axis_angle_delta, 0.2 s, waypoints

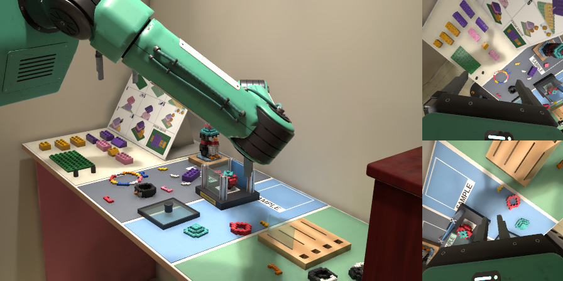R 573 -305 139, -1 0 -100, -91 -41 1, 21. L 659 241 291, 0 0 -100, 29 -96 0, 110. Base. Camera -616 -992 709, 78 53 -34, 57 -82 2

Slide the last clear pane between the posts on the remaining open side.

right position: -2.0 -3.3 -0.1; rotation: 0.00 0.00 -1.00 9.0; gripper: 2.3
left position: 0.0 0.0 0.0
base: 0.0 0.0 0.0
